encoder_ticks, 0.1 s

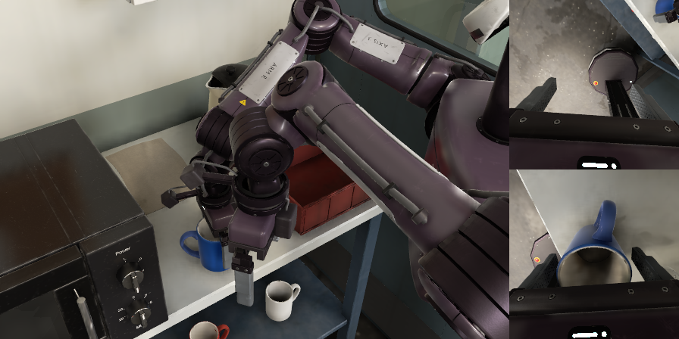R joints 110 15 -119 92 -66 19 132, 497 -56 54, 0 0 -100, 55 -84 0, 110. L joints 162 39 -128 122 -76 51 153, 369 182 292, -1 0 -100, -13 -99 0, 110. Torso joints 727. Camera 288 661 866, 14 -76 -64, -98 -19 1
3299,2223,693,3090,1297,2259,3550,110,3894,2487,592,3434,1183,2633,3788,110,727

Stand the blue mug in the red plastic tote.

3298,2222,692,3087,1297,2260,3549,70,3893,2487,592,3433,1183,2633,3787,110,727
